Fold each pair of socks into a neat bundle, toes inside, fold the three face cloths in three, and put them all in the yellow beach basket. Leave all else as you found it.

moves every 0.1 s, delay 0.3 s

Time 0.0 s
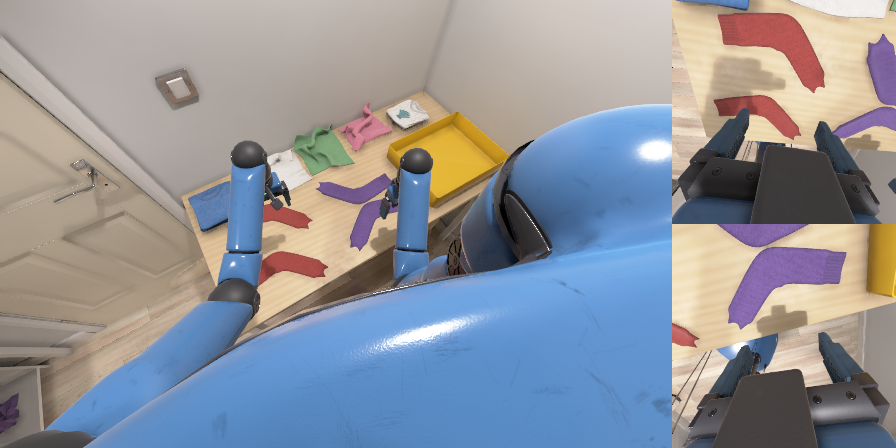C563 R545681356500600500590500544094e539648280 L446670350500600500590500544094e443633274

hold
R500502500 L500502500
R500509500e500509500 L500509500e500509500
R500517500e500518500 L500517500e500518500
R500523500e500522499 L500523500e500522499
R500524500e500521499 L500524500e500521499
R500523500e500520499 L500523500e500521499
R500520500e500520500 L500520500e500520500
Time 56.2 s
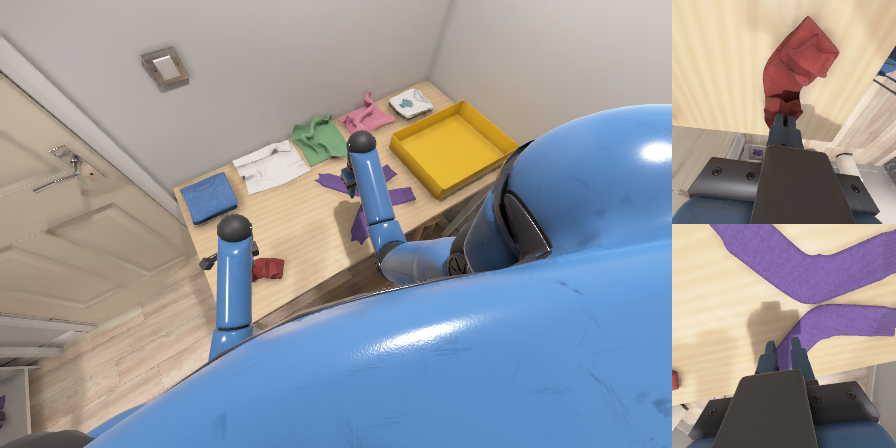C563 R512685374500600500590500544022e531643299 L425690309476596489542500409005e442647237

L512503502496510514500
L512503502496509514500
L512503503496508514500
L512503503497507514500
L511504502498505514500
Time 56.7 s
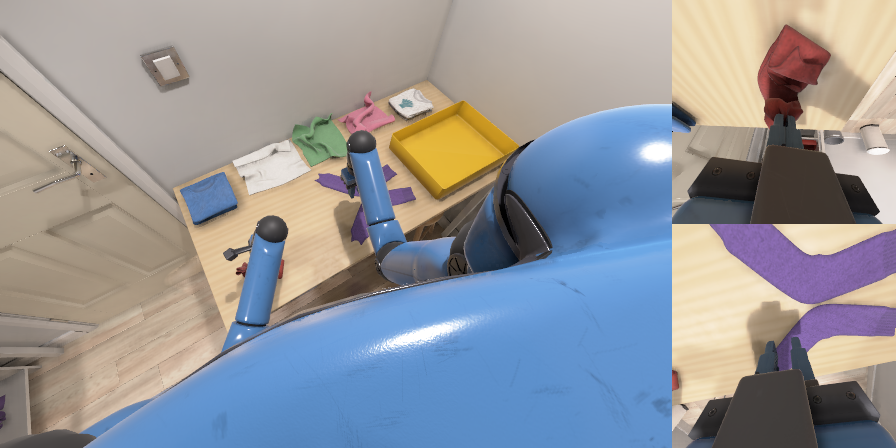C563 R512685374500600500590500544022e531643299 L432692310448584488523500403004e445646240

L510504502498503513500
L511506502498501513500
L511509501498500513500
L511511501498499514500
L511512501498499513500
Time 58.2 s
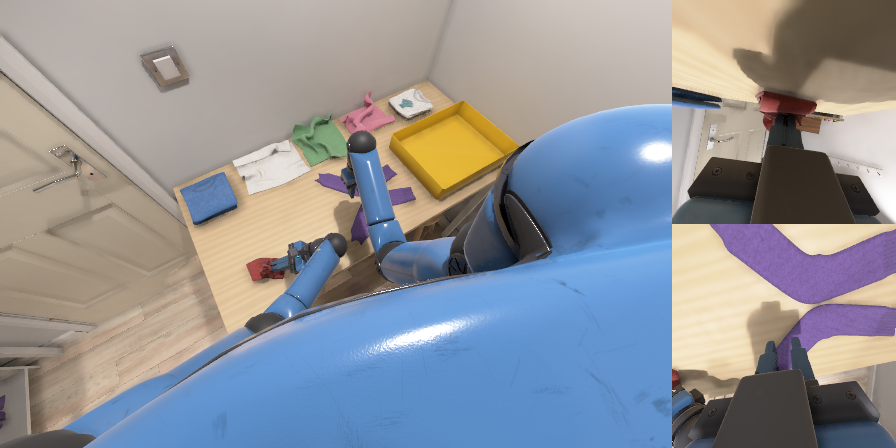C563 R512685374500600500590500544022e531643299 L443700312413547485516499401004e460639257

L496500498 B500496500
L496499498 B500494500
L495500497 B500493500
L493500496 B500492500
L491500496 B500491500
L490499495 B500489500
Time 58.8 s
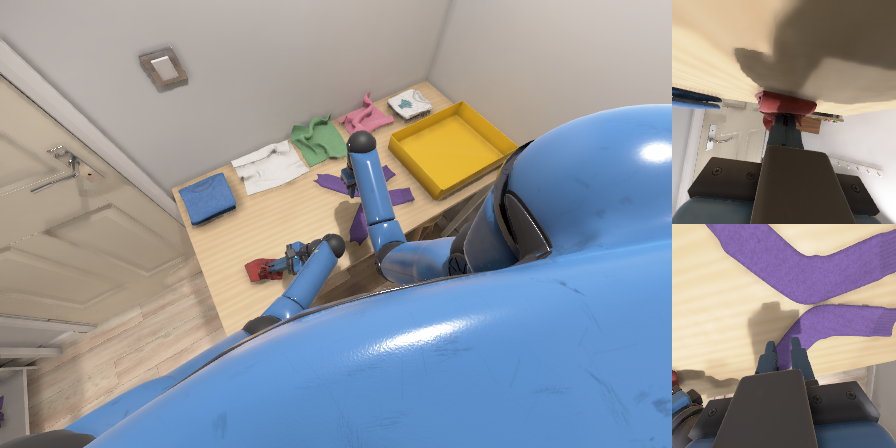C563 R512685374500600500590500544022e531643299 L441701311413547485516499401004e459641255

L489500494 B500488500
L488500495 B500487500
L488500494 B500486500
L487499493 B500485500
L486499493 B500485500
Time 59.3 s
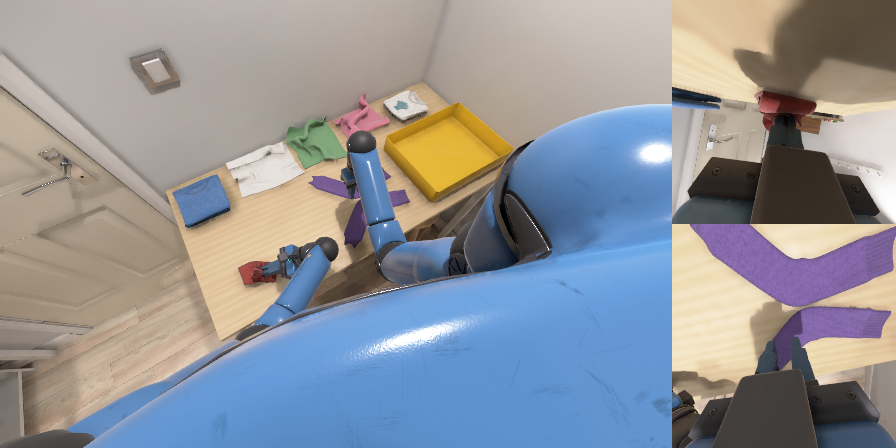C563 R512685374500600500590500544022e531643298 L435701308413547485516499401004e454643250

L486500493 B500485500
L485500492 B500484500
L485500493 B500484500
L486500493 B500484500
L486499493 B500484500
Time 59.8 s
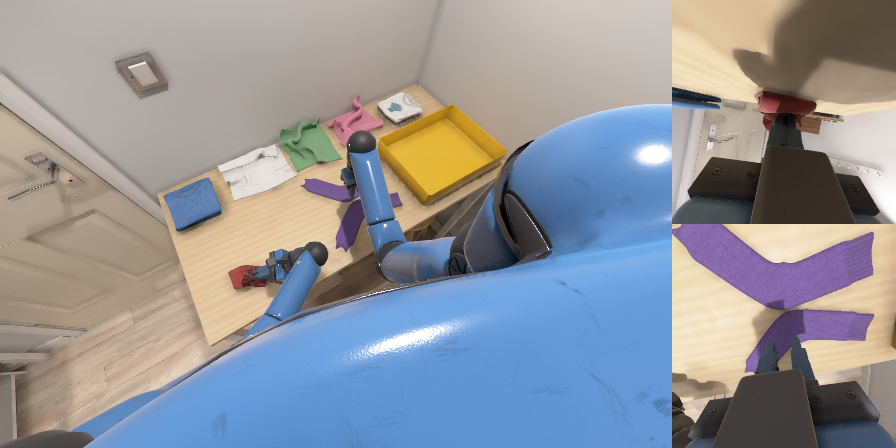C563 R512685374500600500590500544022e531643298 L427701304413547485517499401004e450645244

L485500493 B500484500
L486500493 B500485500
L487500493 B500485500
L487500494 B500486500
L488499494 B500487500
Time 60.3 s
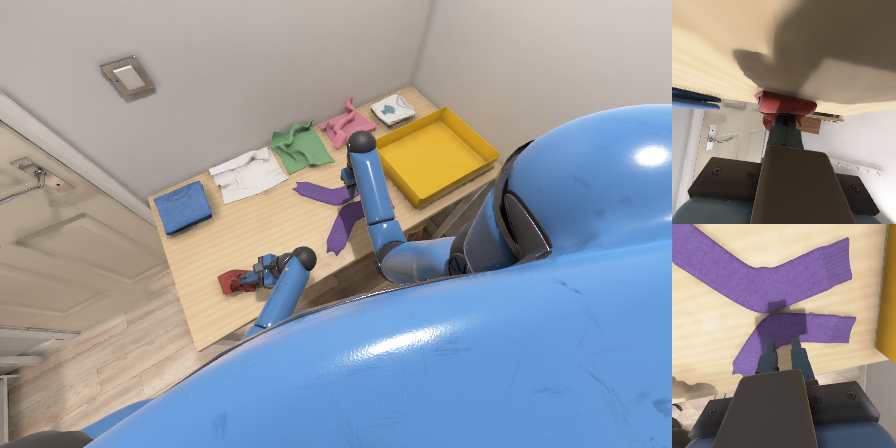C563 R512685374500600500590500544022e531643299 L419701301413547485517499401004e447647238

L489499494 B500488500
L490500495 B500489500
L491500496 B500490500
L493500496 B500492500
L494500497 B500493500
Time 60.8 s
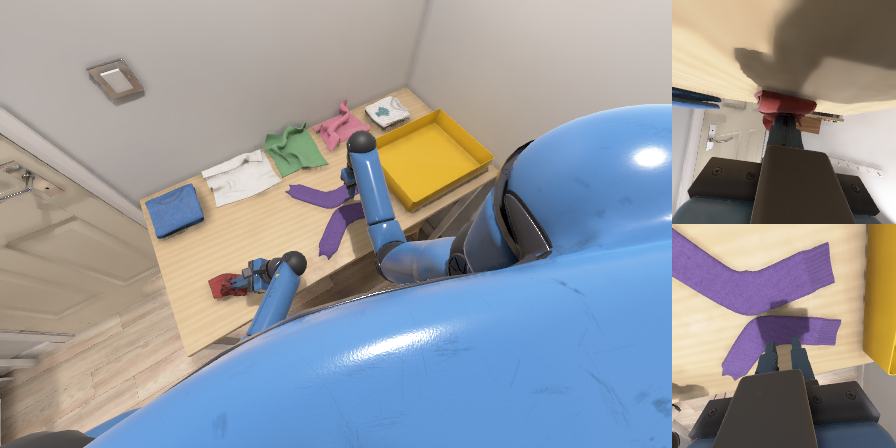C563 R512685374500600500590500544022e531643299 L413700298413547485516499401004e444647233

L494500497 B500494500
L496500498 B500496500
L498500499
B500499500
hold
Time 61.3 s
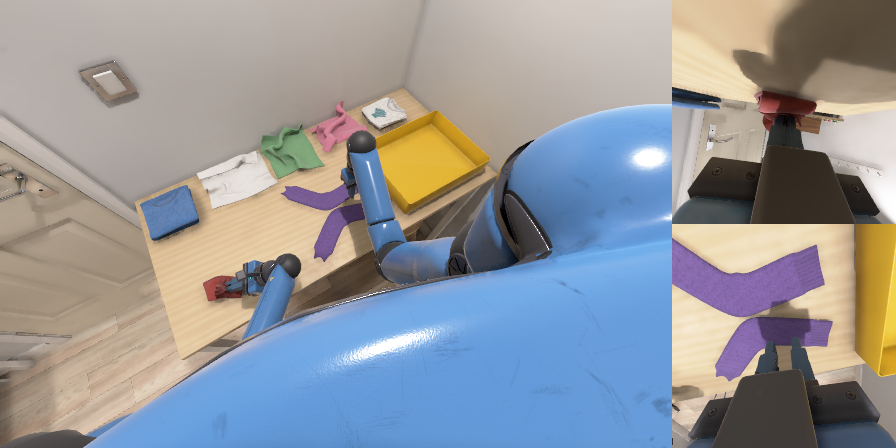C563 R511685374499600500590501544022e531643299 L410701296413547485516499401004e443648231

hold
hold
L502500501500500503500
L505500501499500506500
L507499501499501508500
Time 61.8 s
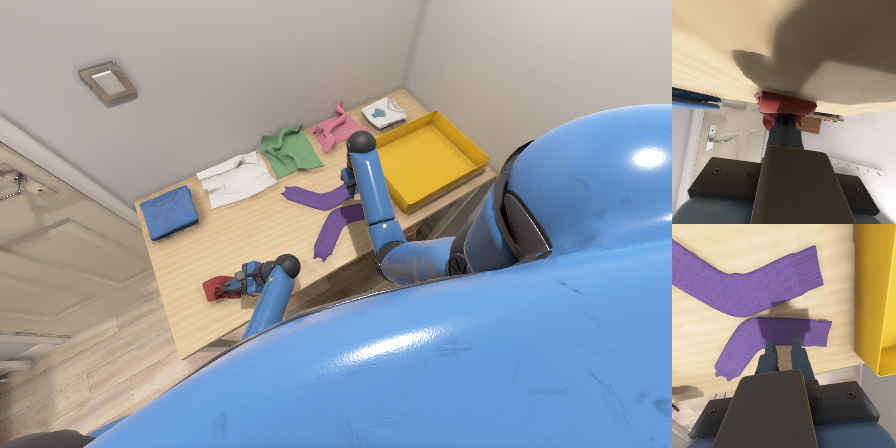C563 R512685374500600500590500544022e531643299 L410701296413546485516500401004e444648231

L507499502499501509500
L507500502499500508500
L505500501499500505500
L502499500500500503500
L501500500500500501500
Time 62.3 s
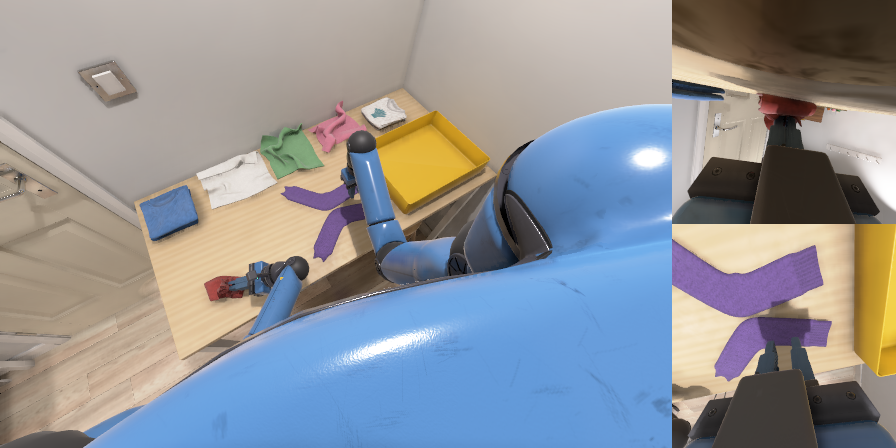C563 R512685374500600500590500544022e531643299 L413701297407533485516500401004e446647237

hold
hold
L500500499500500500540
L500500499500500500540
L500500500500500500540
L500500500500500500540
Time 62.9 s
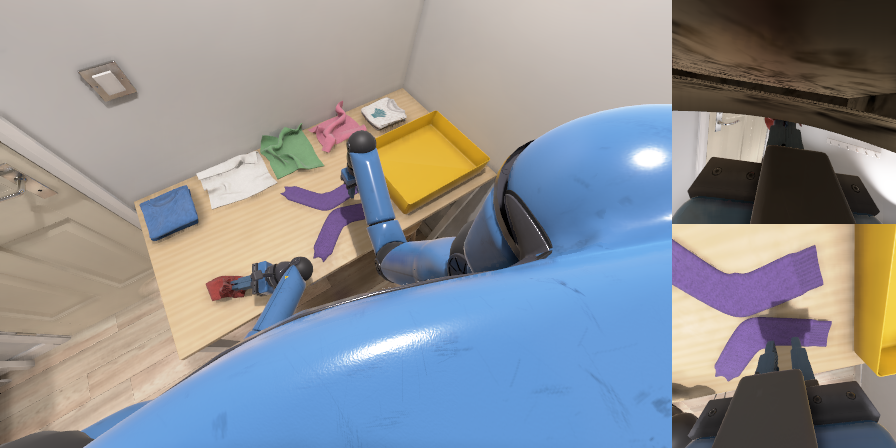C563 R512685374500600500590500544022e531643299 L414701297406531485515500401004e447647238

L500500500500500500540
L500500500500500500529
hold
hold
L501499500
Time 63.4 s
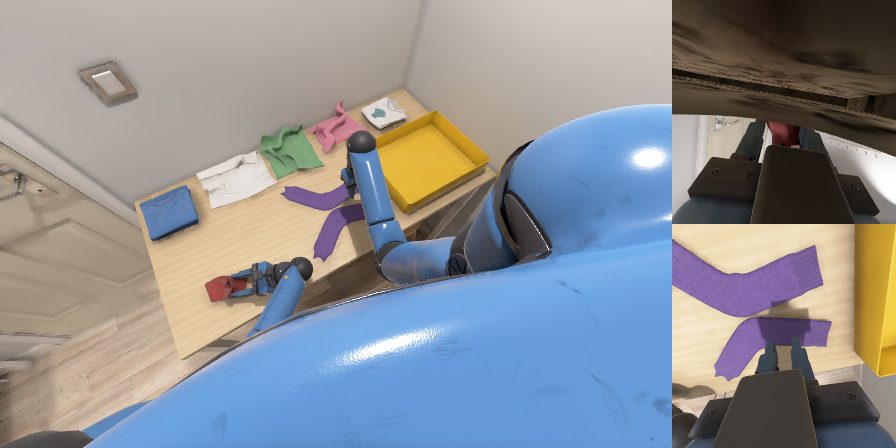C563 R512685374500600500590500544022e531643299 L414701297406531485516500401063e447647238

hold
L502500500
L503500500
L504500501
L506500501
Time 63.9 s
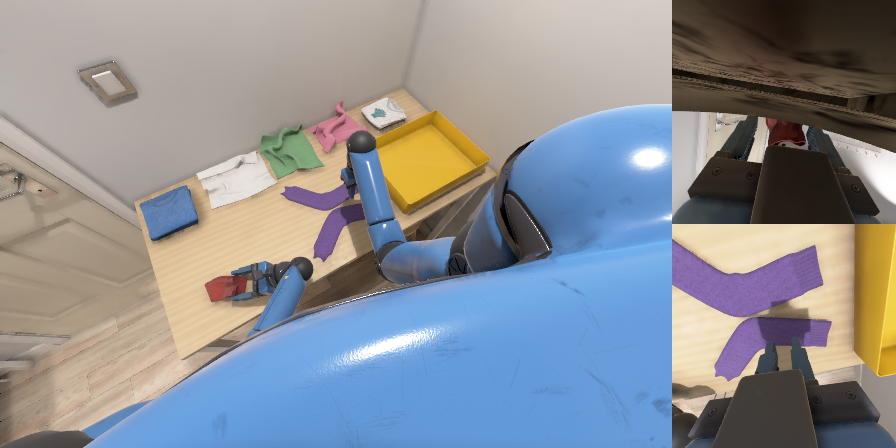C563 R512685374500600500590500544022e531643299 L414701297406531485516500401071e447647238

L507499501
L507499501
L508499501
L510498501500500498500
L512497502500500496500
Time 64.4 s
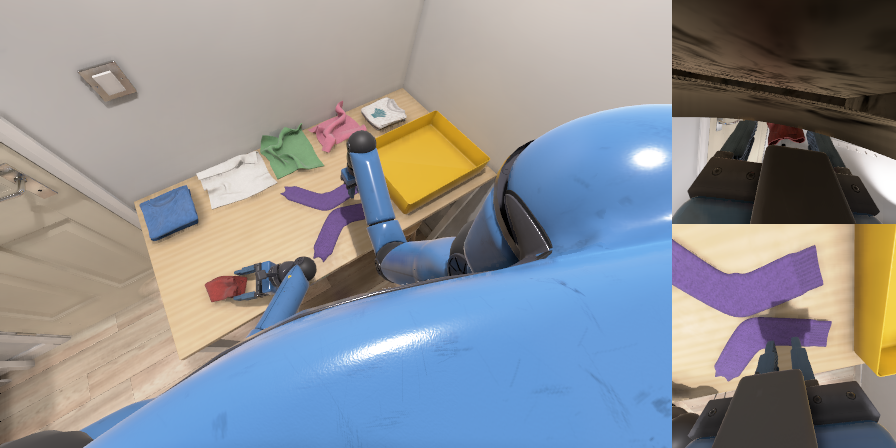C563 R512685374500600500590500544022e531643299 L417701298406531485515500401071e448646239

L514494502501500494500
L517491502502500492500
L517491502501500491500
L515491502501500491500
L512492502501500493500
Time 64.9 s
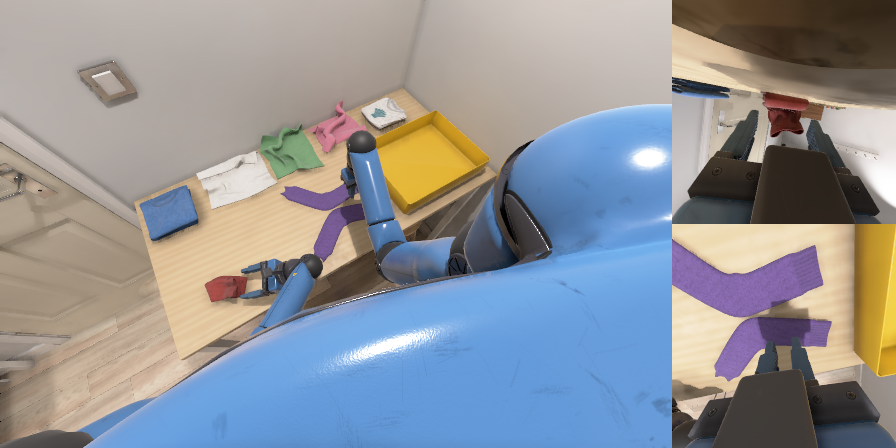C563 R512685374500600500590500544022e531643299 L424698299409538486515500401071e448647238

L509494502501500495500
L505497501
hold
hold
L499499499502498500497
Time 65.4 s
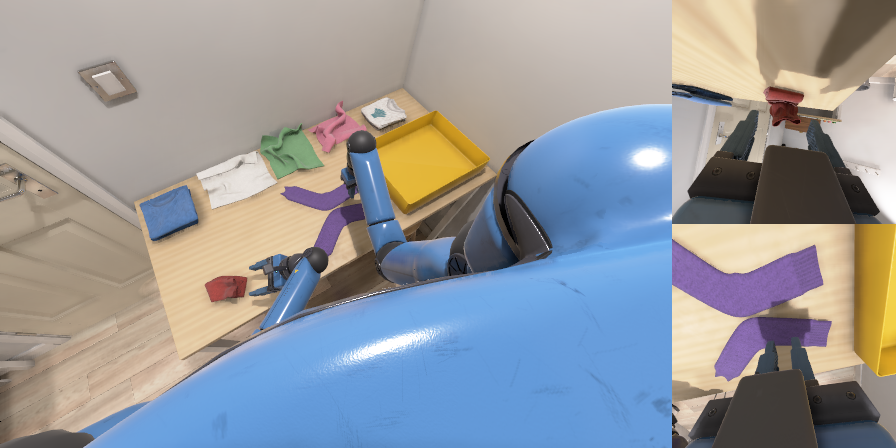C563 R512685374500600500590500544022e531643299 L431694300414550487515500401071e448647237

L499499499505497500496
L499500500507496501500
L499500500508495501500
L498499499509495501497
L498499499510494501500
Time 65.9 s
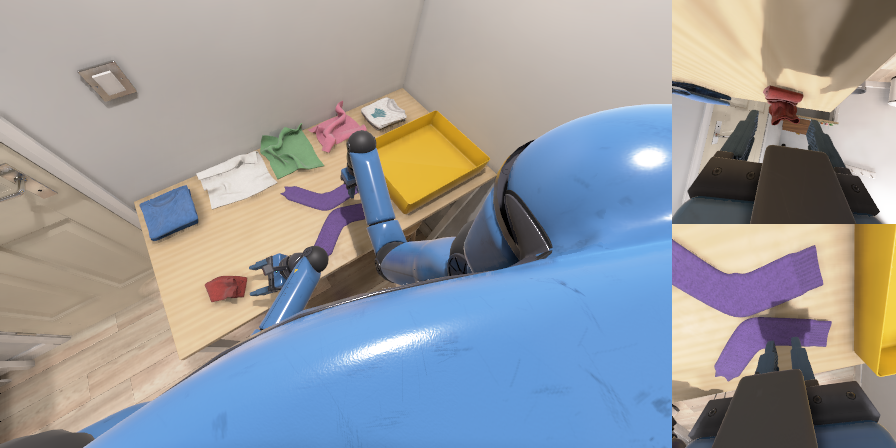C563 R512685374500600500590500544022e531643299 L431694300415550487518505402071e448647237

L498500499511493501497
L498500499512493501500
L498500499513492501497
L498499499514491501500
L497499499515491502497
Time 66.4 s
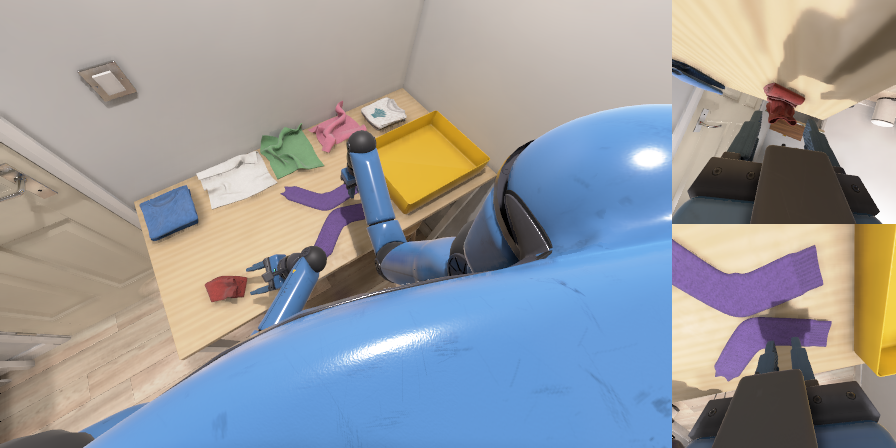C563 R512685374500600500590500544022e531643299 L430694299415551487529524407061e447647236

L497500499515491502500
L497500499515491502497
L497499499515491501500
L497499499516490501497
L498500498516490502500
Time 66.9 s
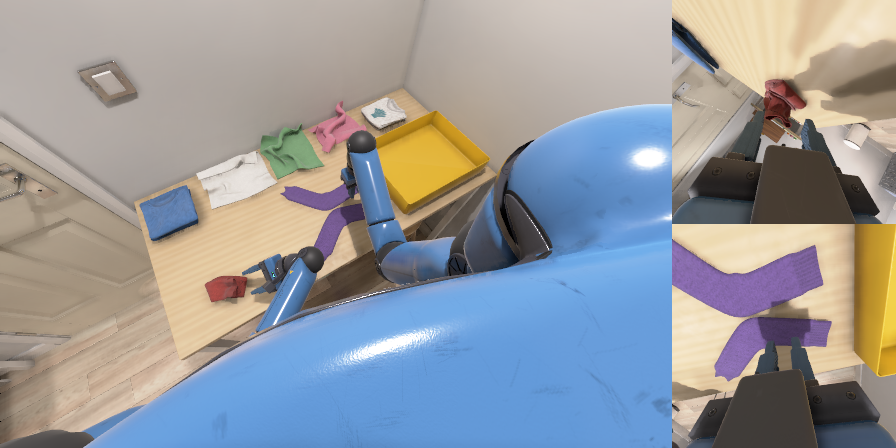C563 R512685374500600500590500544022e531643299 L428694299416552487543549424052e447647235

L498500498515490502497
L497499499515490501500
L497499500515491501497
L498500499515491502500
L498500499514491502497
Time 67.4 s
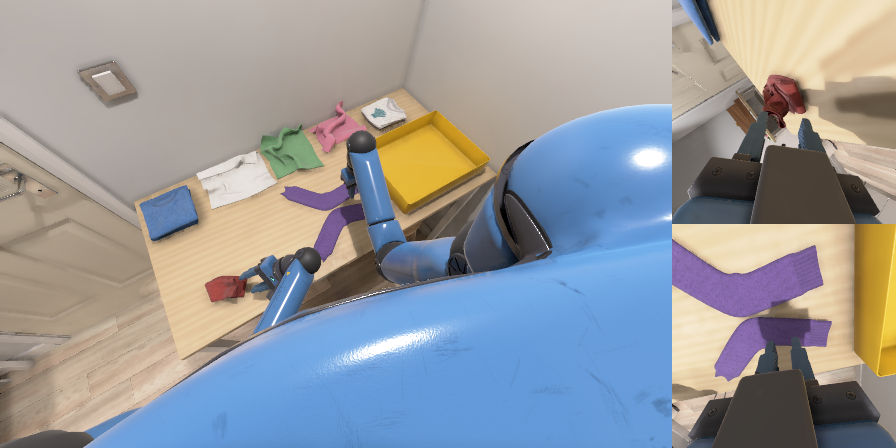C563 R512685374500600500590500544022e531643299 L427694298417554487553570451046e446647233

L497499499513491501500
L497499499512492501497
L498500499511493501500
L499500499510493501497
L499499499509493501500
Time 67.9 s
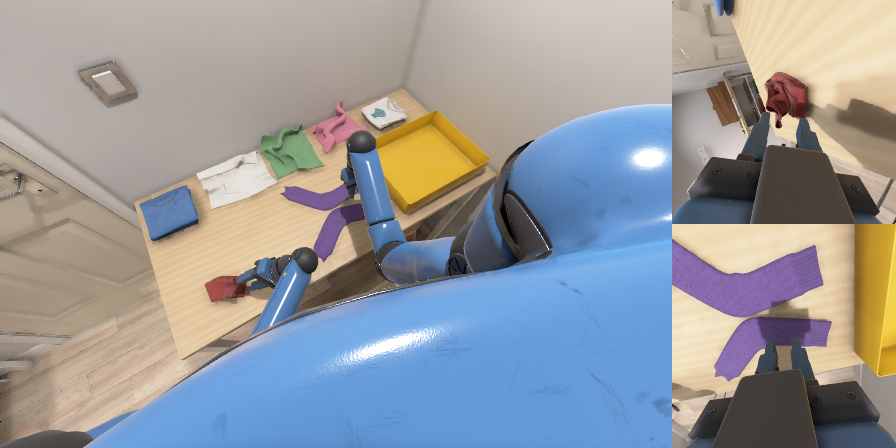C563 R512685374500600500590500544022e531643299 L425694298418555487557581484037e445648232

L498499499508495501497
L498499499507496501500
L499500500505496500497
L500500500504497500500
hold
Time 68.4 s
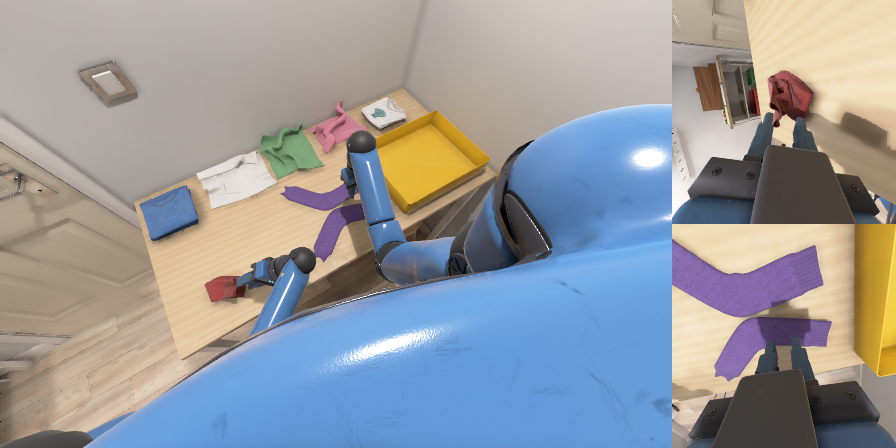C563 R512685374500600500590500544022e531643299 L424694297418556487556583505031e445648231

hold
hold
L499500500500500500508
L498501500
L496501499
L495502499
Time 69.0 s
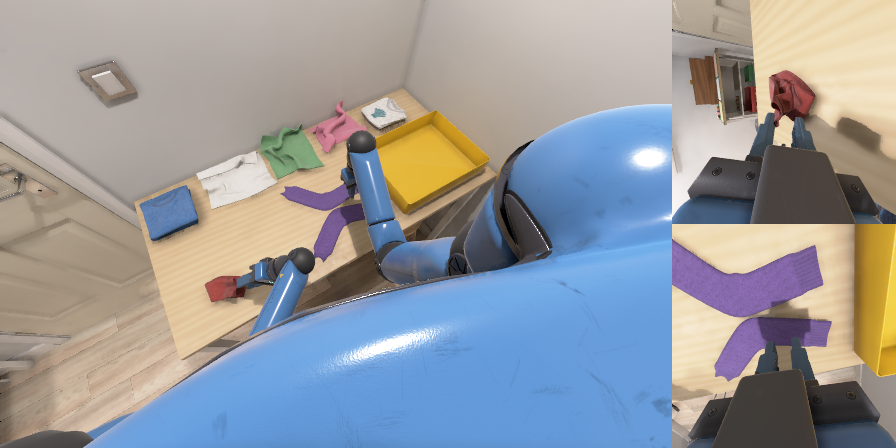C563 R512685374500600500590500544022e531643299 L424694297418556487555583509028e445648231

L494503499
L491504498
L488505498
L487506498
L486507497
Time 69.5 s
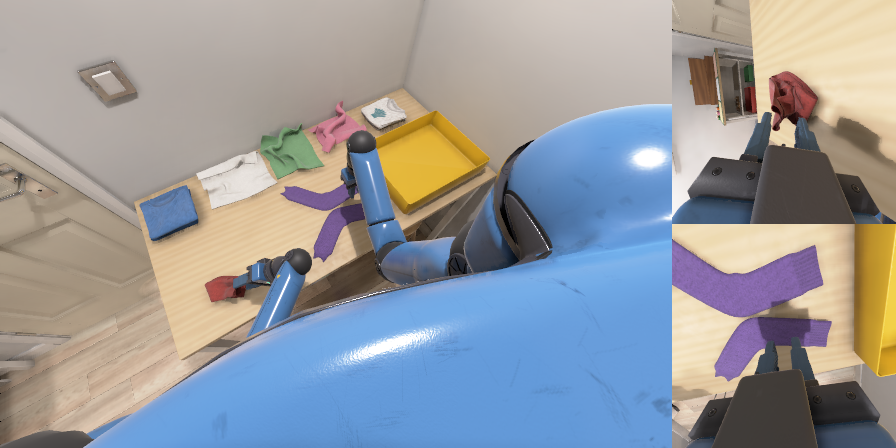C563 R512685374500600500590500544022e531643299 L421695297418556487555583509036e444648230

L487506497
L490505498
L493503499
L496501499
hold
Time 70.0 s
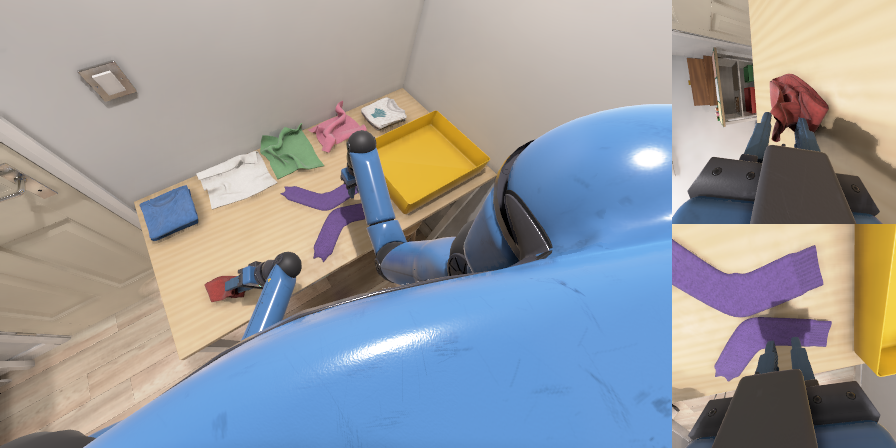C563 R512685374500600500590500544022e531643299 L413699296418556487555583509036e443648228

L500500500
hold
hold
L500500500500500500497
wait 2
L500500500500500500496
L500500500500500500497
hold
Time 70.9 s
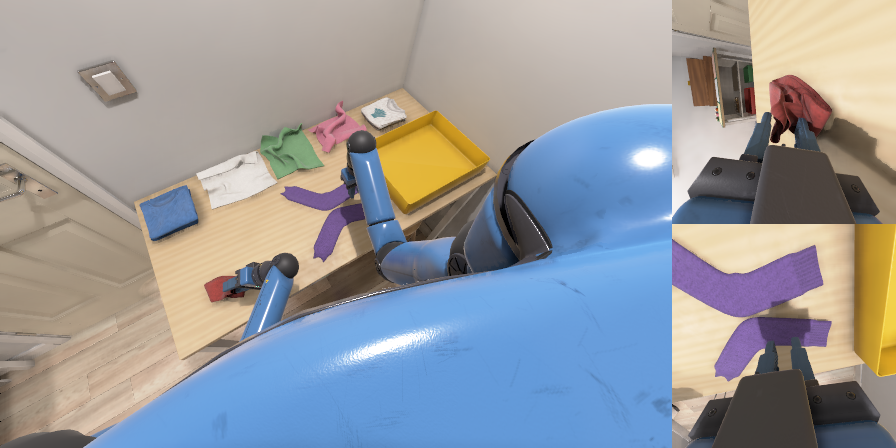C563 R512685374500600500590500544022e531643299 L413699295418556487555583509033e443648227

L500499500500500500497
hold
L500500499500500500497
hold
L500500500500500500497
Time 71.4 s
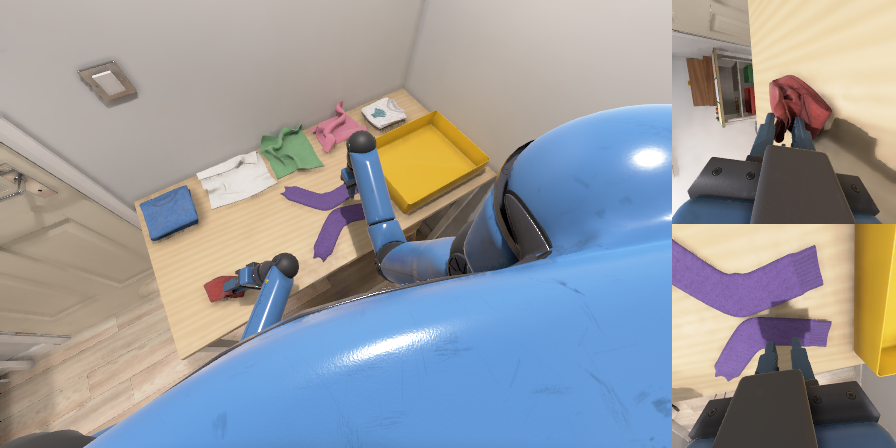C563 R512685374500600500590500544022e531643299 L413699295418556487555583509027e443648227

hold
L500500500500500500497
hold
L500499500500500500497
hold
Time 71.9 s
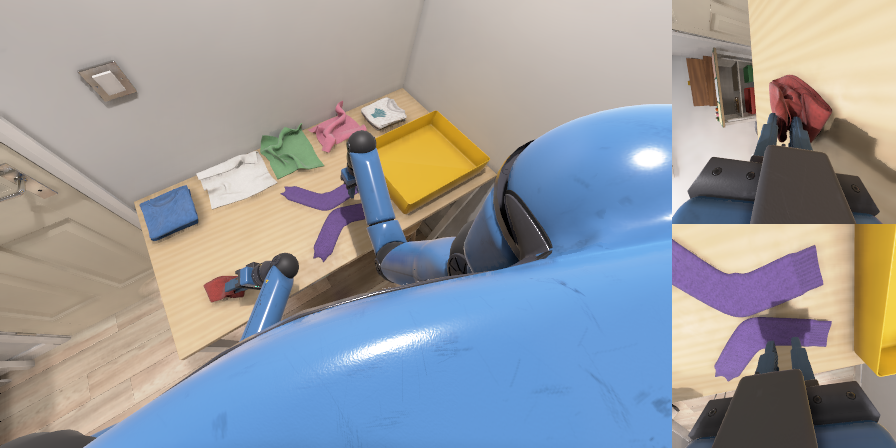C563 R512685374500600500590500544022e531643299 L413699295418556487555583509018e443648227

L500500500500500500497
hold
L500500500500500500497
hold
L500500500500500500497
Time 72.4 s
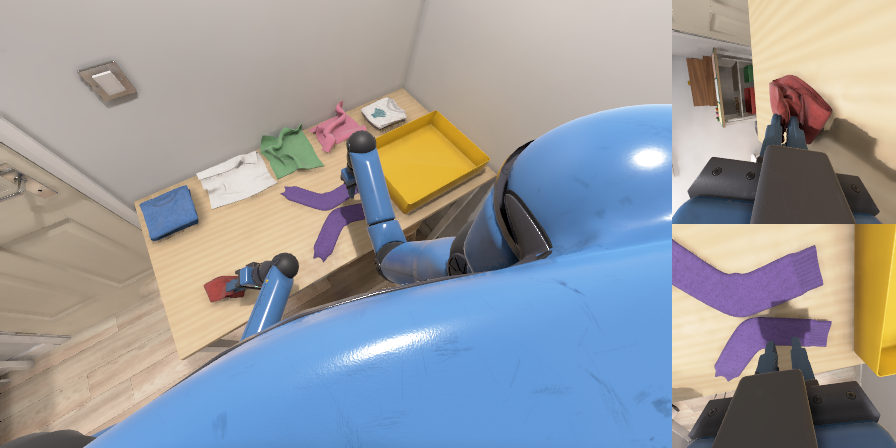C563 R512685374500600500590500544022e531643299 L413699295418556487555583509012e443648227

hold
hold
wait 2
L501496500500500500508
L502493500
L503492500
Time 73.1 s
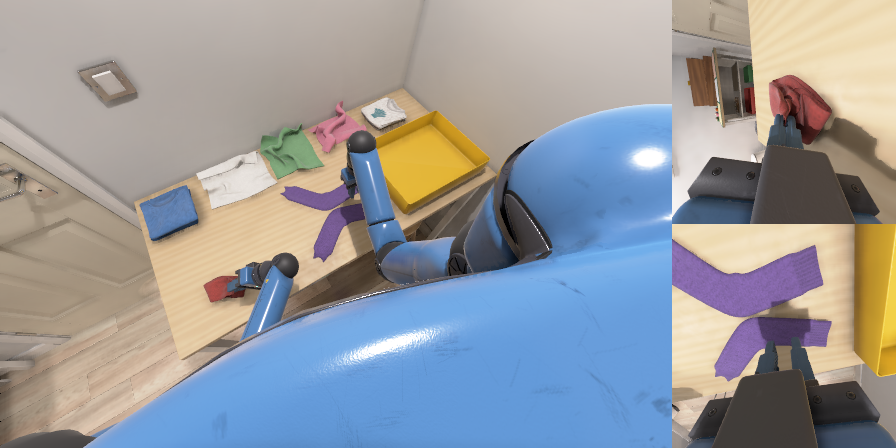C563 R512685374500600500590500544022e531643299 L413699295418556487555583509004e443648227

L504492500
L506492500
L507494501
L508495501
L509496501
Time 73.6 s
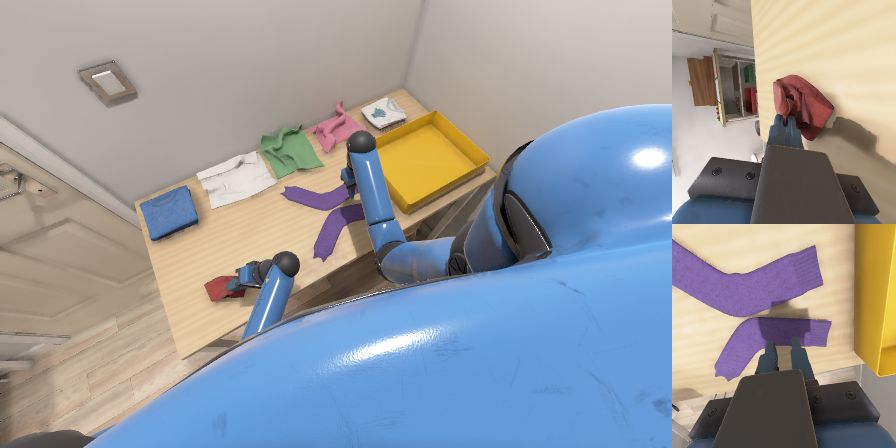C563 R512685374500600500590500544022e531643299 L415695296418556487556583509005e443648227

L508497501
L506497501
hold
hold
hold
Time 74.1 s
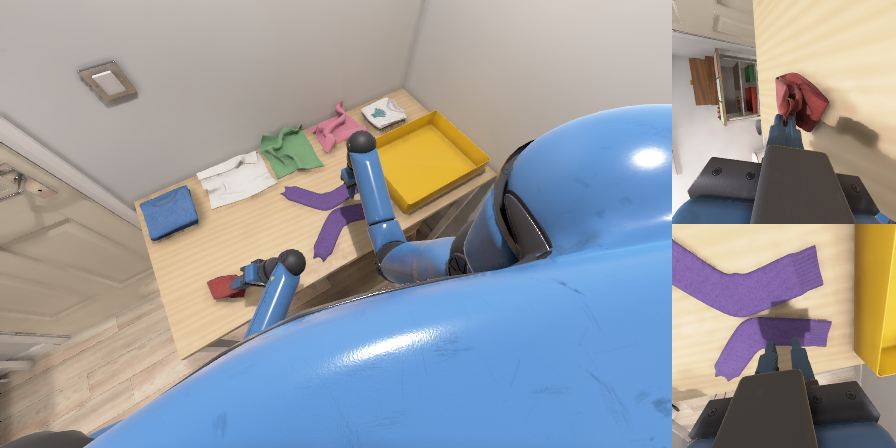C563 R512685374500600500590500544022e531643299 L419693296418556487555583509005e443648228

hold
L500500500
hold
L501501500500500501500
L503504500500500502500
L504507501499501503500
L505510501499501503500
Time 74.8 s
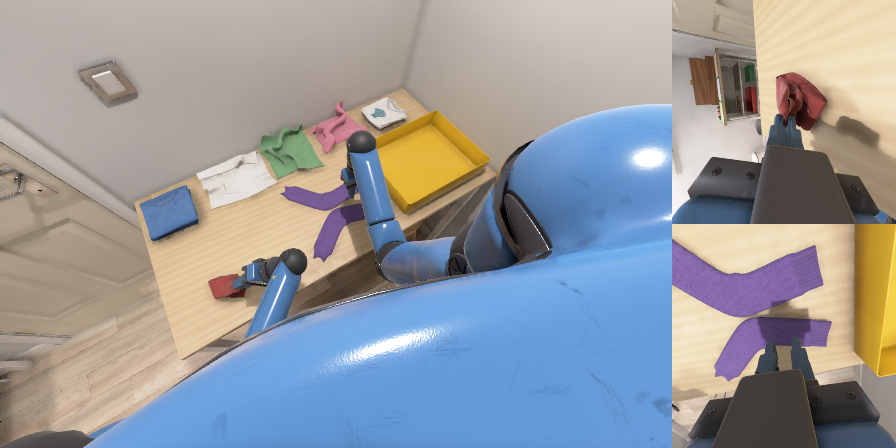C563 R512685374500600500590500544022e531643299 L419693296418556487555583509005e444648229

L505511500500500503500
L504512500500500502500
L502512501500500501500
L501510500500500501500
L501506500
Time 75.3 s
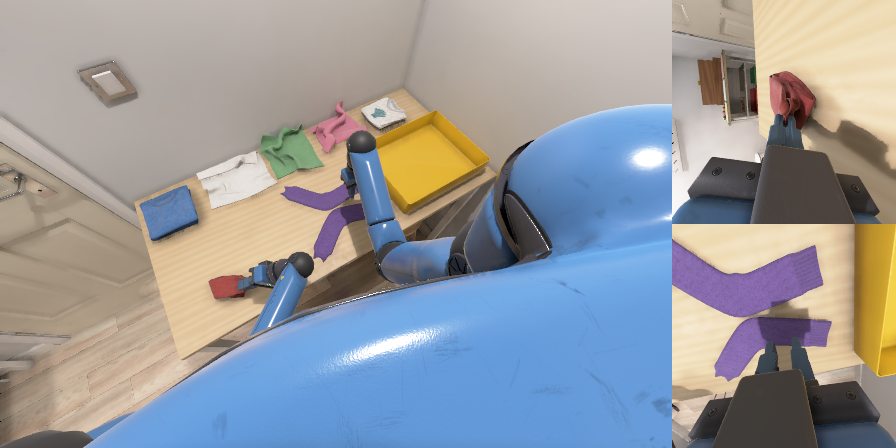C563 R512685374500600500590500544022e531643299 L422700297415551487550586508005e445648232

L501503500
hold
hold
hold
L500500500500500500516
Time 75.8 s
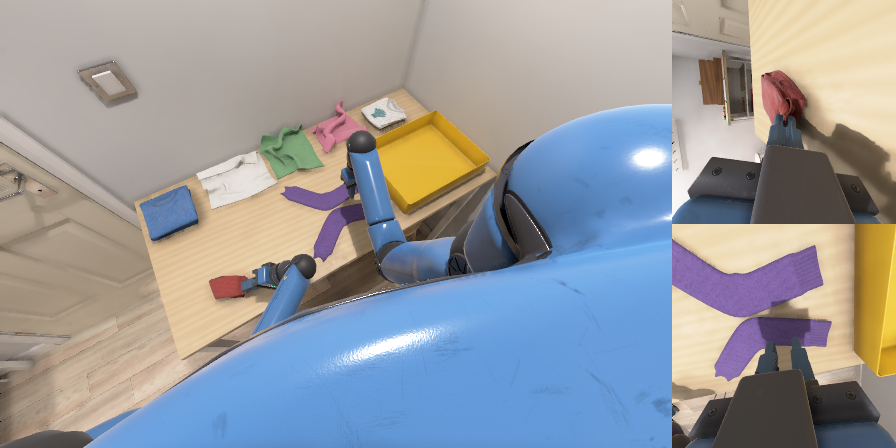C563 R512685374500600500590500544022e531643299 L422702297415550487550586508005e446647233

hold
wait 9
L502499500
L506499500
L510500501
L514500502
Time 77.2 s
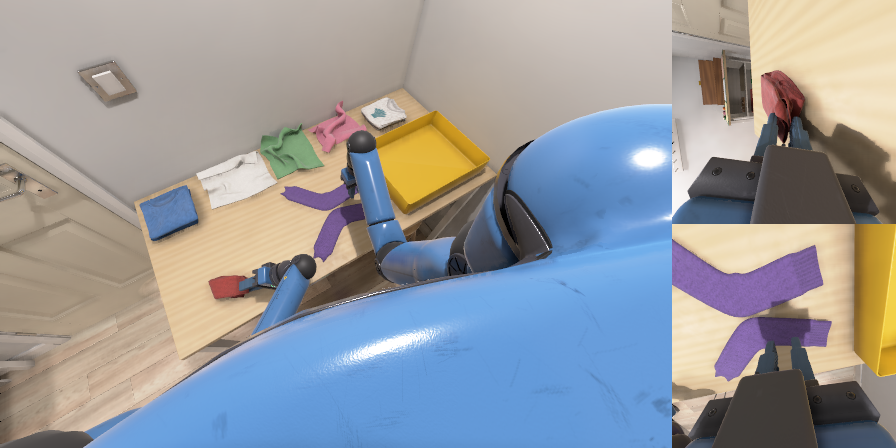C563 R512685374500600500590500544022e531643299 L422702297415550487550586508021e446647234

L516499502
L515499503
L512497503500501499500
L509494504500504497500
L508491504500508496500
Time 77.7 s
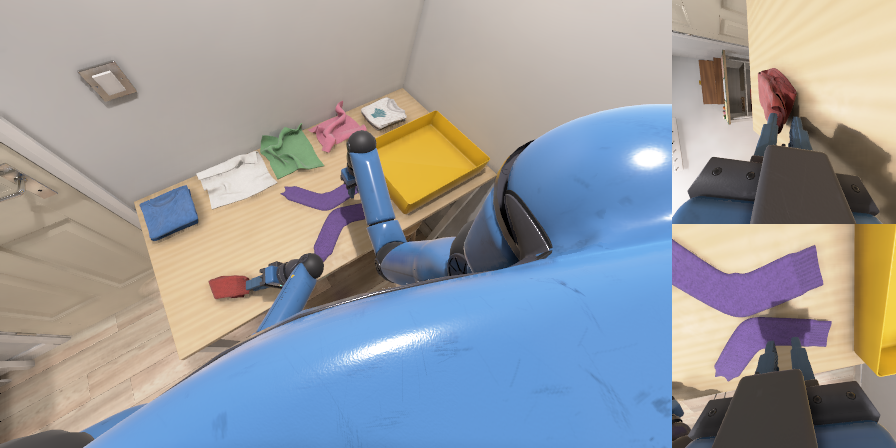C563 R512685374500600500590500544022e531643299 L430702298414550487549587508021e448647237

L507487503500511495500
L506486503500511495500
L504489502500509496500
L502493502500506497500
hold
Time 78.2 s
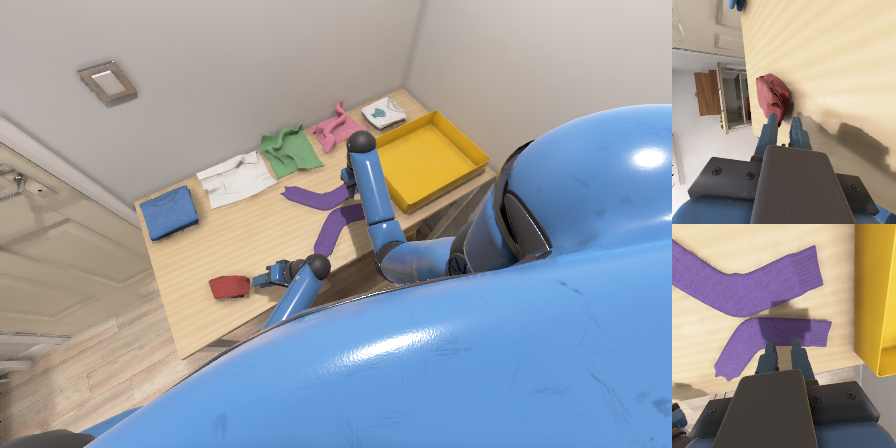C563 R512685374500600500590500544022e531643299 L434697300417556498556583501021e446648231

hold
hold
R500500500500500500503 L500499500500500500504
R500500501500503500500 L499498503500502497500
R500500502500506500500 L497497506499504494500
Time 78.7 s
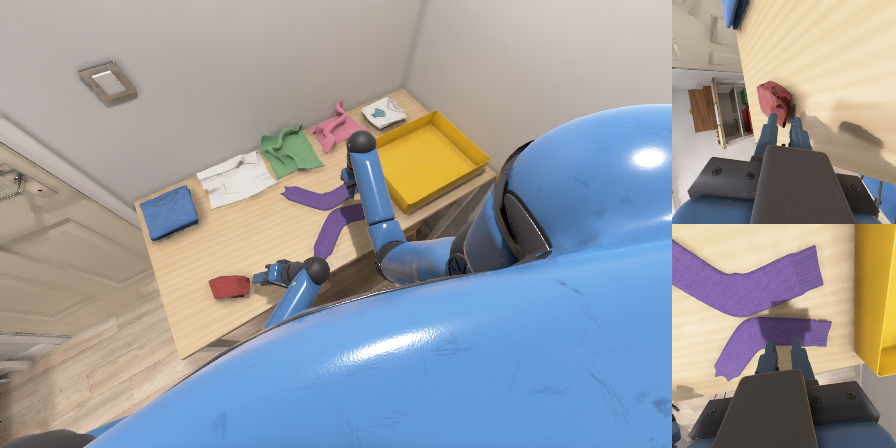C563 R512685374500600500590500544022e531643299 L435695301419559504559581497021e445648228

R501500504500508500500 L496495510498506491500
R501501505500511500500 L495494513498507489500
R501501506500513500500 L494494514498509488500
R501501507500514500500 L493494516497510487500
R501501507500515500500 L492493517497511487500
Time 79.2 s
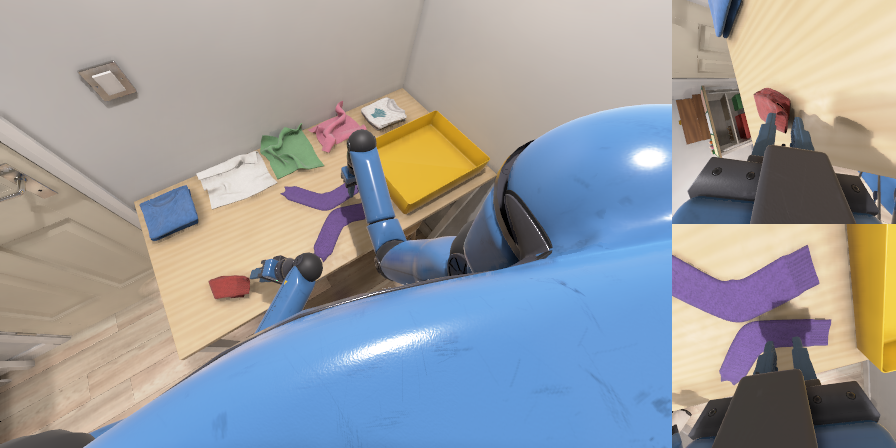C563 R512685376500600500595500532025e531643300 L433693305428569509568572489025e443648227

R501501507500515500500 L492493518498512487500
R501501508500516500500 L492494518497512488500
R501501507500516499500 L492494519497512489500
R501502507500515499500 L492495519498512491500
R500501507500515500500 L492498517497511493500
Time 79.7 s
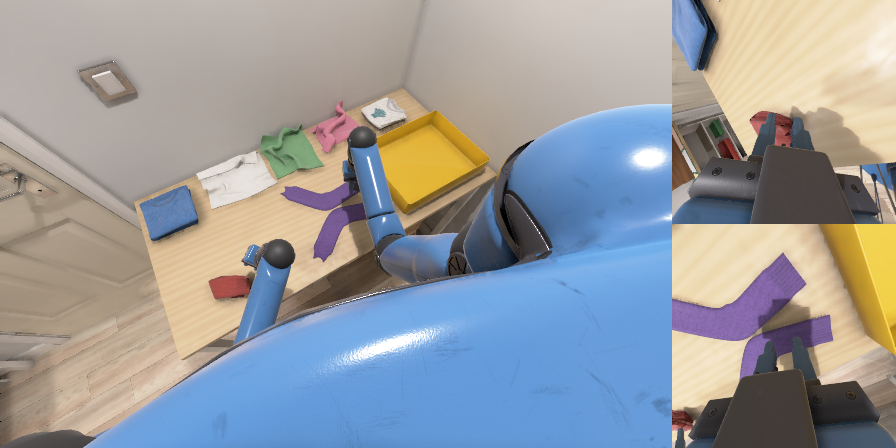C563 R512686380500600500600500500025e531641304 L428689316453586518580550467025e442648226

R500501507501515500500 L492499516496511495500
R501501506501514500500 L491499516495511495500
R501502506500515500500 L490499518495512495500
R500501508500516500500 L490500518494513496500
R500501508500517500500 L489501519494513496500
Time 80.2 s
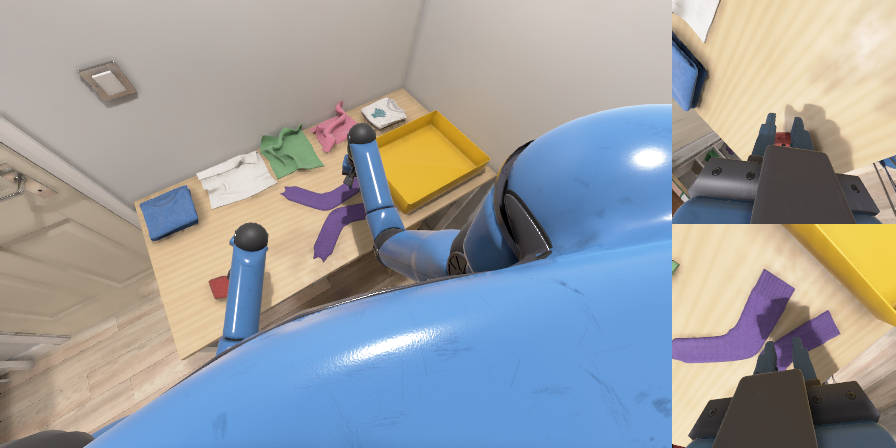C563 R513687384500600500597500475025e530640307 L424688324467592520577538449025e442647234

R501502508500517500500 L488500519494513495500
R501502508500517500500 L488500519493514495500
R501501508500517500500 L489500519493514496500
R501501508500517500500 L489500519494513496500
R500501508501517500500 L488500518494513495500
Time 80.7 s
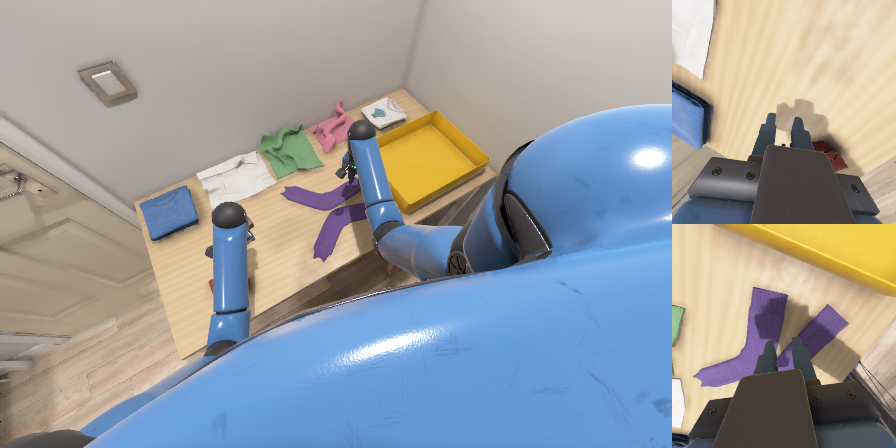C563 R513688389500600500582499442025e530638311 L417689336482597514562522424025e439645248

R500501507501516500500 L488500518494513495500
R500502506500515500500 L489500517495513495500
R501502506500513500500 L490500515496511496500
R500500506500512500500 L491500514496510496500
R500500505500511500500 L492500512496509497500
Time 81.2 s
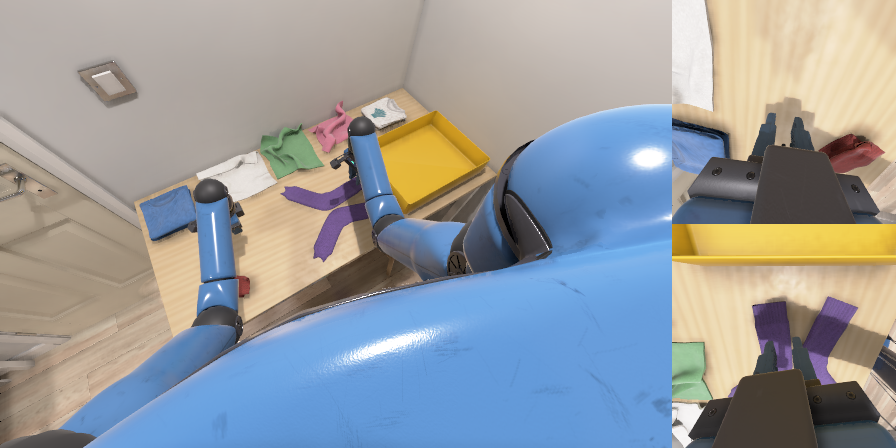C563 R513689392500600500562500421025e529636314 L411689345493600507544509411025e433638263

R500501504500509500500 L493500510497508497500
R501501502500507500500 L495500507498506498500
R500499502501505500500 L496499505499504499500
R500499501
hold
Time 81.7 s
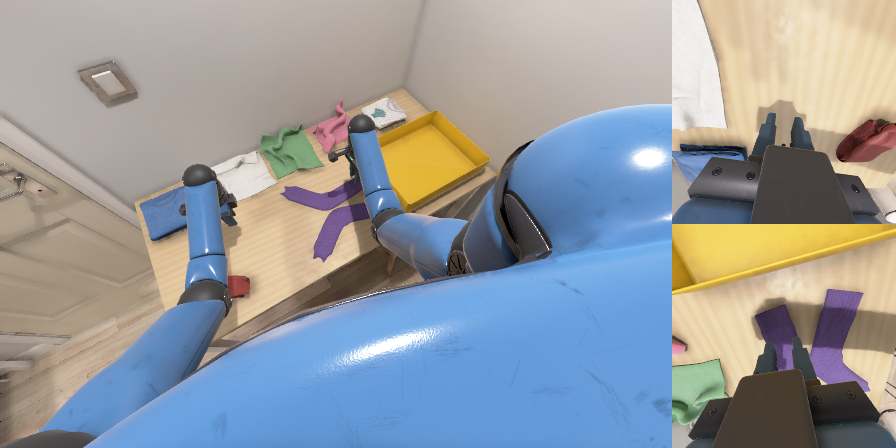C563 R513690395500600500545499411025e529635317 L407689351500600500528500404025e428631274

L500500500500500500500
R500500500
hold
hold
R499499499
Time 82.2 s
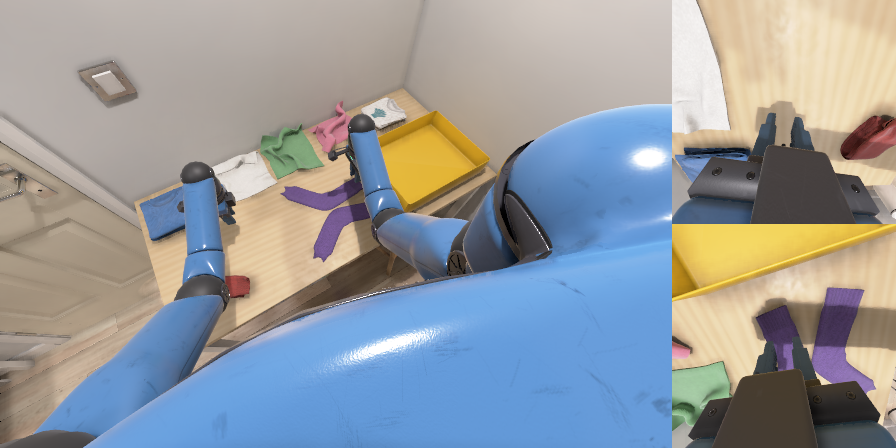C563 R513689395500600500544500410025e529635317 L406689352500600500527500404025e428631275

B500498500
R498500498 B501497500
R498500497 B501497500
R497500497 B501496500
R496500496 B502494500
R495500495 B502493500
